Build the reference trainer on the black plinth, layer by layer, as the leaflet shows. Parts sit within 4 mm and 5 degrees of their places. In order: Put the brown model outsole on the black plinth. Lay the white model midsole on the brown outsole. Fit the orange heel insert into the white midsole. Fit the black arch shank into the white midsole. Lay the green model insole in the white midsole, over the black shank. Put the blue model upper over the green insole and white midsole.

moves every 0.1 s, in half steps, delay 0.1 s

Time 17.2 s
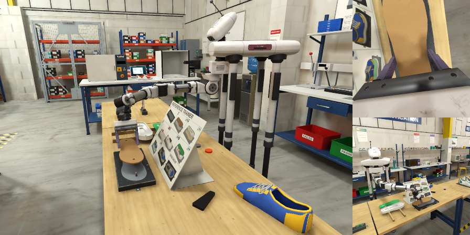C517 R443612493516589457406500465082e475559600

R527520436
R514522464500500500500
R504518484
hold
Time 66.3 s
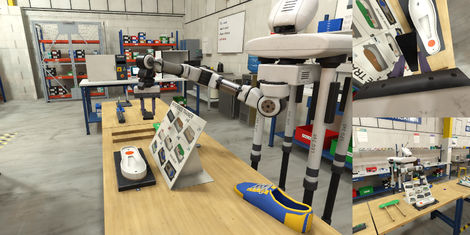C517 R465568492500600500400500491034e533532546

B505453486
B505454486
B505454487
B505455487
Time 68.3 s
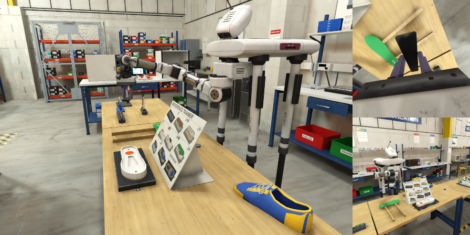C517 R423568586500600500400500506034e499532629

B502488497
B501490497
B501493498
B500496499
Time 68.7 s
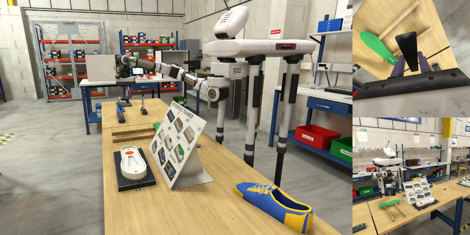C517 R421568591500600500400500507034e498532634

hold
hold
hold
hold
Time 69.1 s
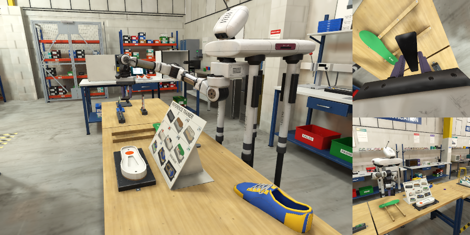C517 R421568591500600500400500507034e498532634

hold
R502502487
R505508472500498500500
R511518446500494500500
R517528424500490500500
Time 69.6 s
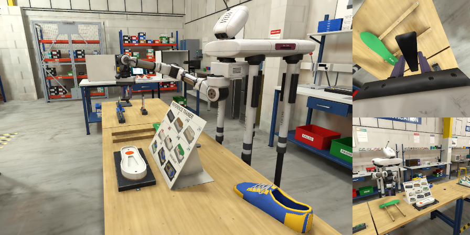C517 R422569588500600500400500506034e496532633

R523536406500488500500
R525540400500486500500
R526542398500486500500
R527542399498488499500
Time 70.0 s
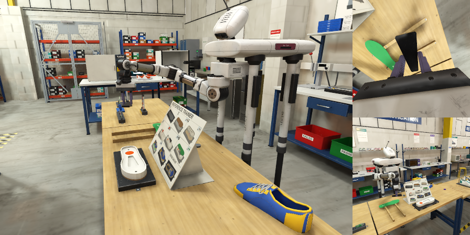C517 R427578566500600501400500496034e491535627

R529544400498490499500
R529544400500490500500
R529544398500490500500
R527542396500490500500
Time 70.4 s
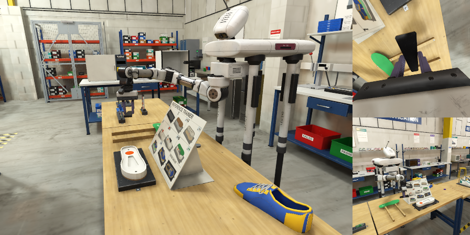C517 R433587545500600501401500488034e484538618

R527540396499490502500
R526540398499490502500
R524538397498490499500
R523536396500490500500
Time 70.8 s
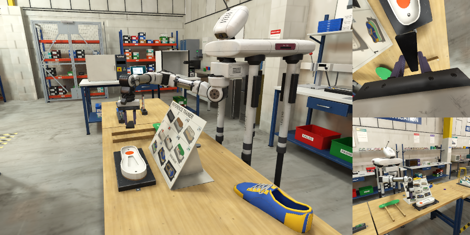C517 R439596523500600501402500481034e477542604

R524536394500490500500
R524534394500490500500
R521534395499490502500
R518536395499490502500
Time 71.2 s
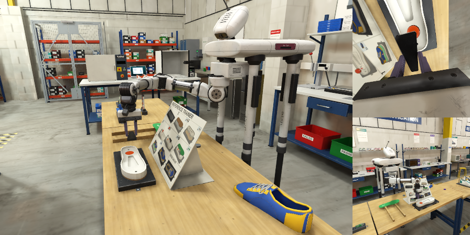C517 R443602503501600501403501475034e472545586

R517538397500492500500
R515538403500492500500
R512538425499494502500
R509536450497496500500
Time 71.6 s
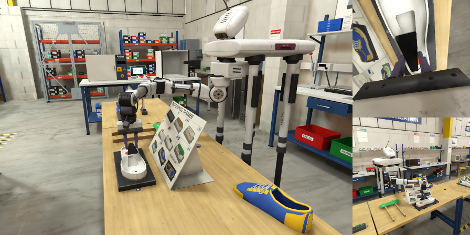C517 R447611481500600501405501468034e471550568

R504524473
R501516488
hold
hold
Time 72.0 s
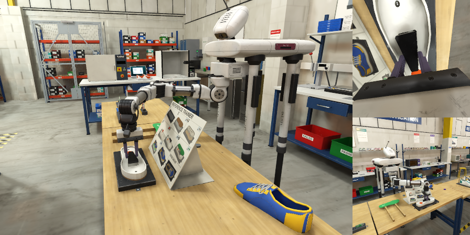C517 R447615477500600500405500468034e472552564

hold
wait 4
R499502502
R499506502502500501500
R499510502
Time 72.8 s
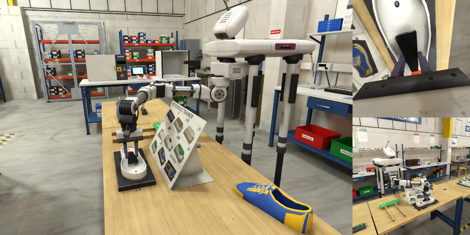C517 R447616478500600500405500468034e471552564

R500512500
R500512500500498500500
R500510500
R500508500500500500510
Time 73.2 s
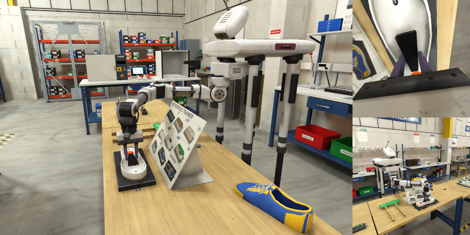C517 R447618478500600501406500467034e471553564

R499506502500500500509
hold
R500500500
hold
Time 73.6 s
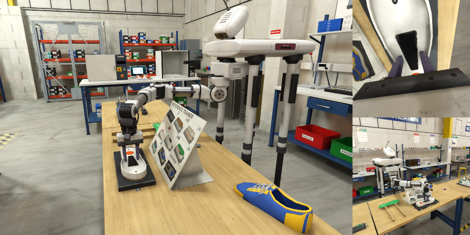C517 R447619478500600501406500467044e471554564

hold
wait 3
R500492500
R499482502
R499470509
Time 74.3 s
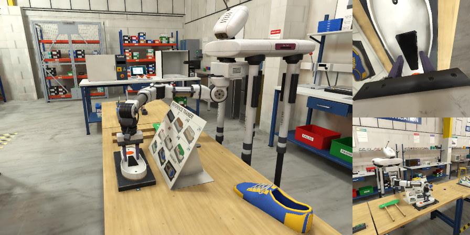C517 R447618478500600501406500467043e471553564

R499462519498500499540
R494460547497500498540
R490466576494500498540
R489476598492500497540
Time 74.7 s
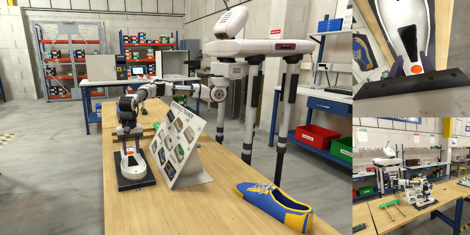C517 R446610485500600499406500467058e471549575

R494482606491500496526
R497490608489500495500e516512619
R500494608489498495500e524514618
R503498610491498496500e530516610
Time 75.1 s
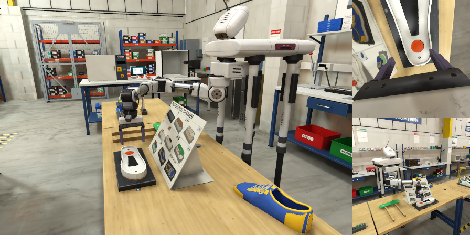C517 R445607509503600491406500466092e474550600

R506498609492500497500
R510500610492500497500
R513500610492498494500
R517502608492498494500
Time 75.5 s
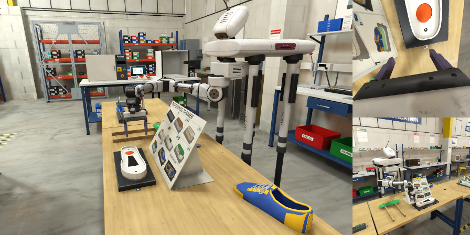C517 R447606532505599485406500466092e484553622

R520504607491500496500
R522502607492500497500
R524502608492500497500
R527502607492498497500
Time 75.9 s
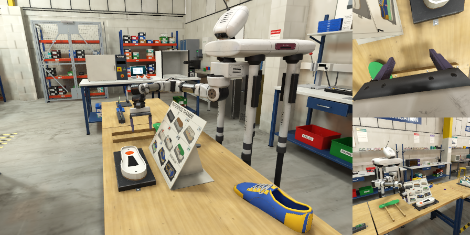C517 R450607552507598479406500466092e499557641

R530502607491498496500
R531502605492500494500
R532502604492500494500
R535502603491500496500
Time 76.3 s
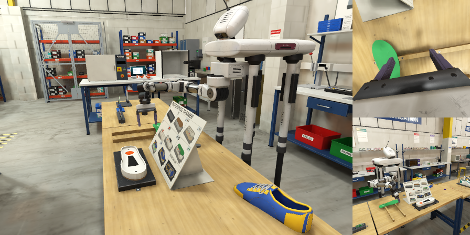C517 R457607577511596472406500465092e517562654

R535502603490498497500
R537504603491498496500
R537508600491500496500
R534516583492500497500
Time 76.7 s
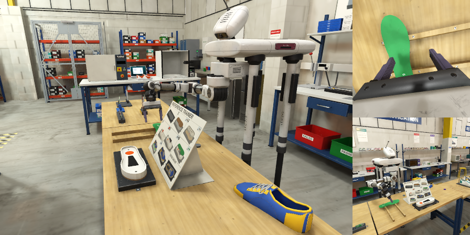C517 R464608596513593466407500464092e536566662

R528522561494500498500
R518524533
R509518511
R503510500
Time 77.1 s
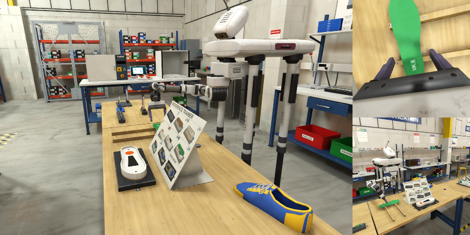C517 R469613607514592463407499464092e544570663

R500504500
hold
R500500500
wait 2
R502508497
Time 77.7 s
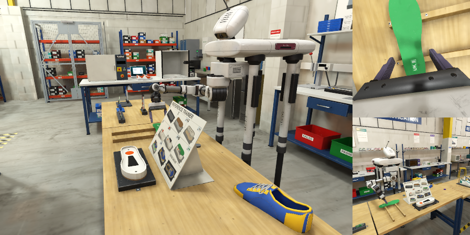C517 R469613607514592463407499464092e544570663

R503518492498500499500
R505528489
R508534486
R508536486501498498500
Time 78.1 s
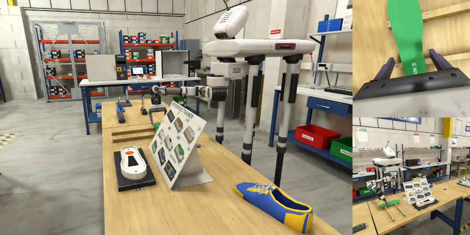C517 R470618605514592462407500464092e545573663

R506530487
R503520492500500500500
R502510497
R501504498
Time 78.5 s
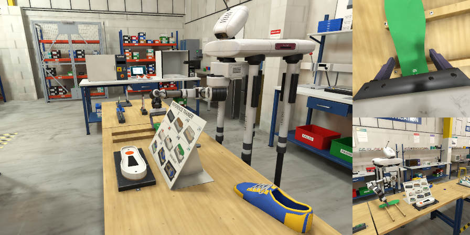C517 R471623603515592463407500464092e545575663

hold
hold
R500500500500500500469
hold
hold
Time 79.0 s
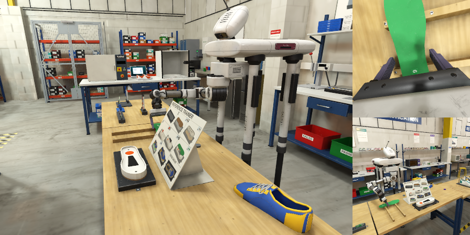C517 R471623603515592463407500464082e545575663

hold
hold
hold
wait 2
R500492500
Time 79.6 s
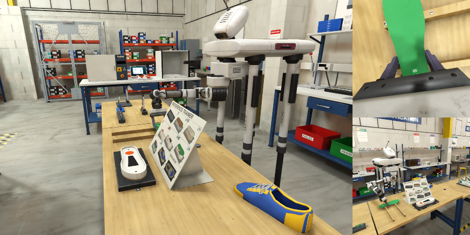C517 R471623603515592463407500464070e545575663

R498482499
R485466494
R468454487
R443450474
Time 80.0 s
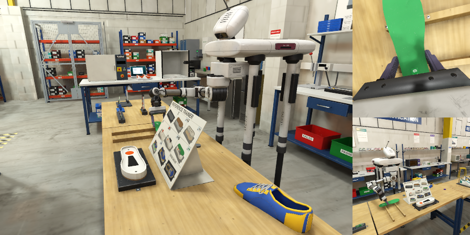C517 R468617602515592463407500464070e541572663

R421454456
R414462439
R418472425
R429480413
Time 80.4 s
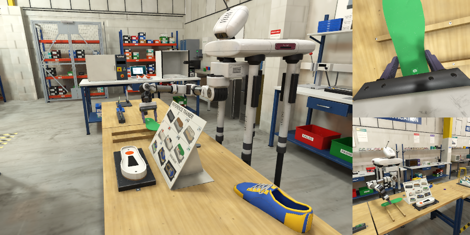C517 R450608588515592463407501464070e521566656

R441486404500502500500
R453490398
R464494391
R477498388
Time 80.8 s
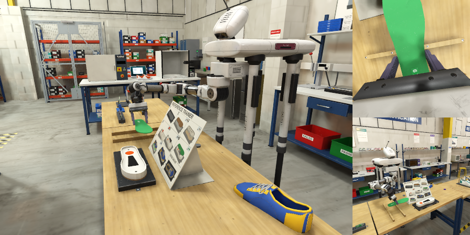C517 R441606566515592463407501464070e504564645

R485500386
R492500387
R498500386499502502500
R503500385
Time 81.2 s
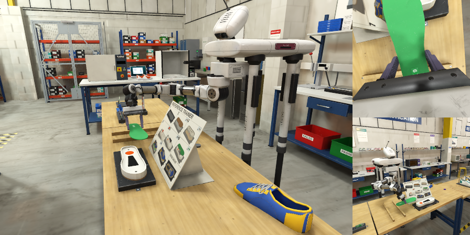C517 R439606545515592462406501465070e492563633

R508502385
R511502385
R511502385
R512504386
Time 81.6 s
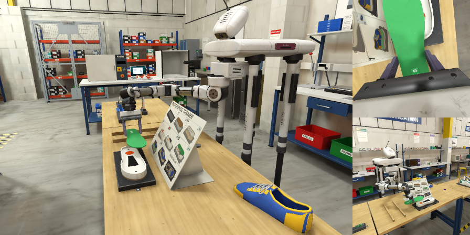C517 R441607521514591462406500465070e482562618

R512506386
R512508386
R510512389
R510520404
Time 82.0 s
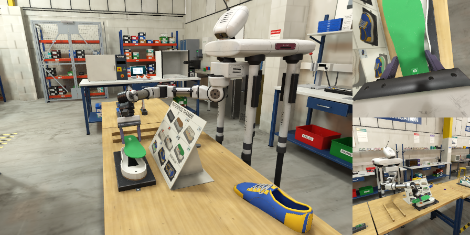C517 R444609497515591462406500465070e474561600

R507526424
R504524456
R500518483
R500508497
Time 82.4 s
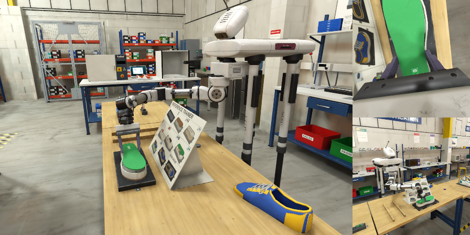C517 R445614486514591462406500465070e472563592

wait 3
R500500500
hold
hold
R499502502502502501500
R498506503502506501500
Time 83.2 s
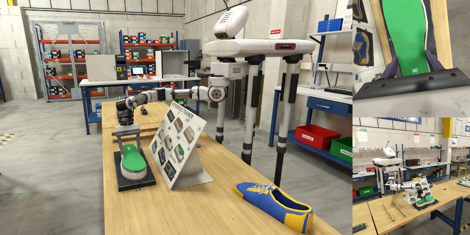C517 R445614486514591462406500465070e472563592

R498508503504506501500
R499508502508502503500
R500504500508500503512
hold
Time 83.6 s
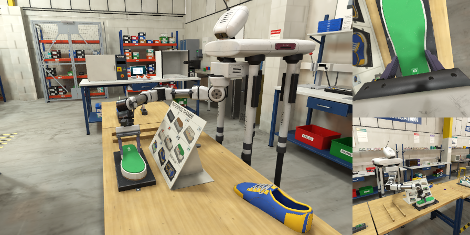C517 R444615486512593466405500468070e472562590

hold
hold
hold
hold
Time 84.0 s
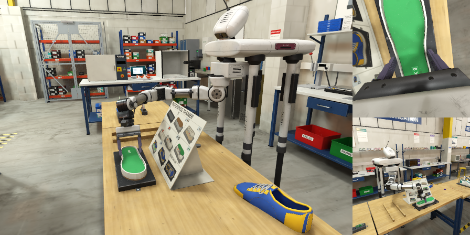C517 R445615486511593466405500468082e472562590

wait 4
R501502498
hold
hold
R500492500
R503480500502500501518
R512456494
R525434486
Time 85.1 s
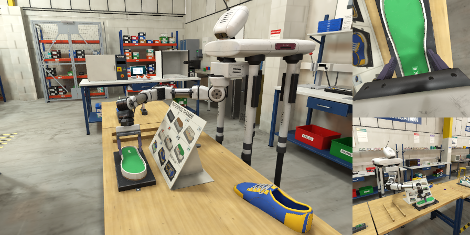C517 R445613486511594466405500468082e472559590

R539418473
R551412463
R560414454503498500500
R564418452504496501500
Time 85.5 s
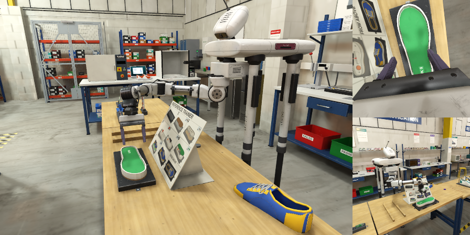C517 R454596480511594467405499468082e472549585

R566422449503496502500
R567426447503496502500
R568430445503496502500
R571434445505496503500
